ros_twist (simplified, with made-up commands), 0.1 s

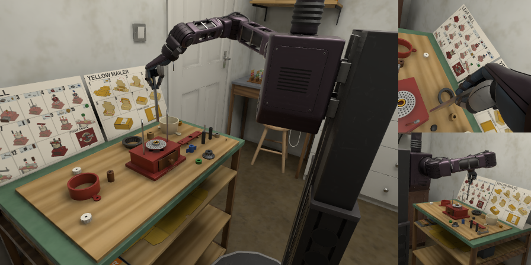R 514 -54 294, 0 1 -100, 94 35 0, 0, tips 13 32 104, 20 45 106, 5 44 105, -9 36 47, -18 35 43. Base. Camera 24 661 523, 36 -83 -43, -91 -41 5

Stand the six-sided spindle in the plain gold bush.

twist: {linear: {x: -0.061, y: 0.061, z: 0.016}, angular: {x: 0.00, y: -0.01, z: 0.03}}
gripper: {position: 0.000}
thumb: {thumb_x: 0.000, thumb_y: 0.000, thumb_z: 0.000}
index: {index_x: 0.000, index_y: 0.000, index_z: 0.000}
middle: {middle_x: 0.000, middle_y: 0.000, middle_z: 0.000}
ring: {ring_x: 0.000, ring_y: 0.000, ring_z: 0.000}
little: {little_x: 0.000, little_y: 0.000, little_z: 0.000}
cmd_vel: {linear: {x: 0.000, y: 0.000}, angular: {z: 0.00}}
